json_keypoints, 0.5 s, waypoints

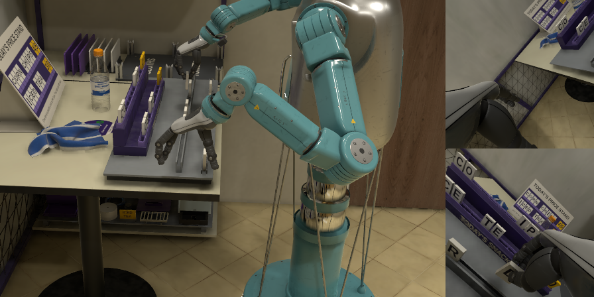R 501 -226 912, 6 1 -100, 98 21 6, 4, tips 15 36 124, 24 54 125, 7 56 125. L 304 464 974, 0 0 -100, -100 0 0, 96, tips 15 12 123, 21 -106 124, 4 -106 125. Base. Camera 1 1589 1599, 18 -87 -45, -97 -22 4
{"right": {"points": [494.1, -226.9, 1032.0, 489.2, -228.3, 911.5, 512.3, -223.4, 912.8], "thumb": [15.2, 36.3, 124.1], "index": [24.4, 54.2, 125.4], "middle": [6.8, 55.8, 124.8]}, "left": {"points": [304.0, 464.0, 1094.2, 246.0, 464.1, 974.2, 362.0, 464.1, 974.2], "thumb": [15.2, 11.9, 123.1], "index": [21.2, -105.6, 124.3], "middle": [4.1, -106.2, 125.3]}, "base": [0.0, 0.0, 0.000]}

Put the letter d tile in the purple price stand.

{"right": {"points": [527.1, -118.5, 1067.7, 523.7, -119.6, 947.3, 543.3, -115.4, 948.4], "thumb": [16.2, 46.6, 120.9], "index": [22.3, 48.2, 123.4], "middle": [6.5, 50.9, 122.9]}, "left": {"points": [304.5, 464.4, 1094.1, 246.5, 464.4, 974.1, 362.5, 464.4, 974.1]}}
